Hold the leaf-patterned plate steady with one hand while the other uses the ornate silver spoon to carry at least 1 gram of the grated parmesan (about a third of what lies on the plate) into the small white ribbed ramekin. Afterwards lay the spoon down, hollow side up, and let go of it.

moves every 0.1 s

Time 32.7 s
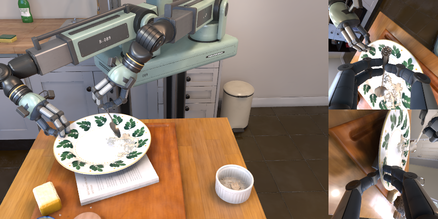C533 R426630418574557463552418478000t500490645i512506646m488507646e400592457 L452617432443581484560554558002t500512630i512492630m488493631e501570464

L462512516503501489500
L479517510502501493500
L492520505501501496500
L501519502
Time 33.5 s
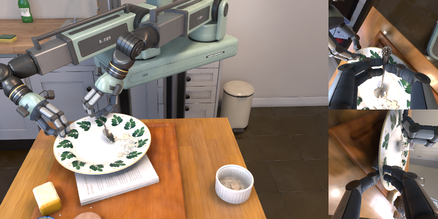C533 R426630418574557463552418478000t500490645i512506646m488507646e400592457 L448627434452586482560547564002t500512630i512492630m488493631e489575466

L519500497500480500500m500504498
L519499499500483501500
L519498502500489500500
Ri500483492m500479488 L518498505499495499500
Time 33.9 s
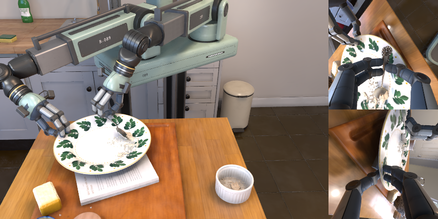C533 R426630418574557463552418478000t500490645i512506646m488507646e400592457 L454626434457586473547547575002t500512630i512492630m488493631e492575472

L517497507499500497500
L516497507501504493500
L514497505504505489500
L509498503508505486500
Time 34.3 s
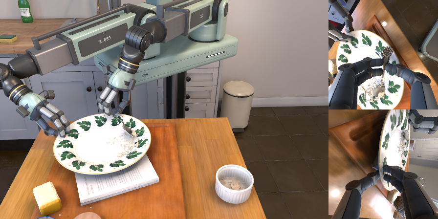C533 R426630418574557463552418478000t500490645i512506646m488507646e400592457 L459626436464590476554541573002t500512630i512492630m488493631e494573473

L504498500512503484500m500504497
L501497499515502484500
L499494497517501485500
L497487496518499488500
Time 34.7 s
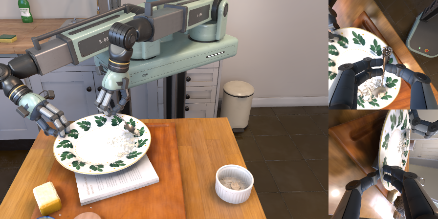C533 R426630418574557463552418478000t500490645i512506646m488507646e400592457 L460625436482598494562516577002t500512630i512492630m488493631e485568463

L496481494518496490500
L496481495515495493500
L497485496511496495500
L499491498506498497500
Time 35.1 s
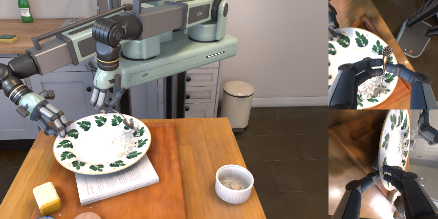C533 R426630418574557463552418478000t500490645i512506646m488507646e400592457 L458620435490599510558497581002t500512630i512492630m488493631e478562451

hold
hold
hold
hold
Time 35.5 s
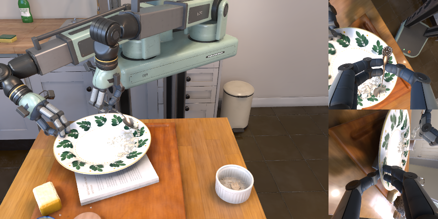C533 R426630418574557463552418478000t500490645i512506646m488507646e400592457 L458619435491599512558496581002t500512630i512492630m488493631e476562449

hold
hold
hold
hold
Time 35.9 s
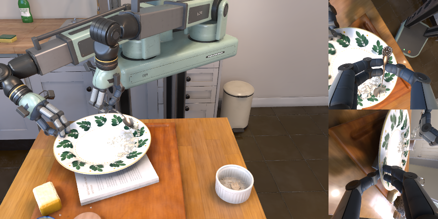C533 R426630418574557463552418478000t500490645i512506646m488507646e400592457 L458619435491599512558496581002t500512630i512492630m488493631e476562449

L505500497499500500500
L510500494498500500500
L519501487497500500500
L528501481496499499500
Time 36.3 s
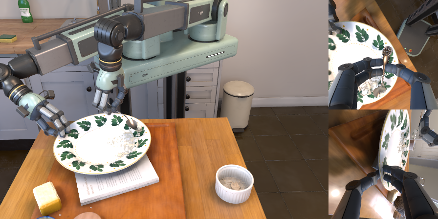C533 R426630418574557463552418478000t500490645i512506646m488507646e400592457 L462620432491599509558498581002t500512630i512492630m488493631e479562448

L538502474494499499500
L545503469493499498500
L551503465492499498500
L552503463492498498500
